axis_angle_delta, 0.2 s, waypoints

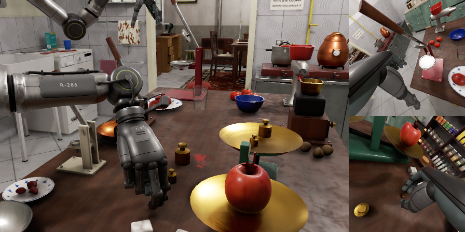R 389 -655 31, 0 0 -100, 0 -100 0, 28, tips 18 33 148, 28 78 150, 8 79 149, -12 48 79, -26 47 71. L 729 265 367, 0 0 -100, -100 0 0, 114, tips 18 13 147, 25 -124 148, 5 -124 149, -15 -125 145, -33 -123 122. Camera 191 -1195 403, 40 86 -32, 90 -43 -1

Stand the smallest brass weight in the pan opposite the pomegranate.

right position: 0.0 0.0 -1.3; rotation: 0.17 0.98 0.02 0.2; gripper: 1.8; thumb: 0.0 0.5 0.0; index: 0.0 -0.7 0.0; middle: 0.0 -0.6 0.0; little: 0.0 0.0 0.0
left position: 0.0 0.0 0.0; rotation: -0.45 -0.85 0.26 0.1
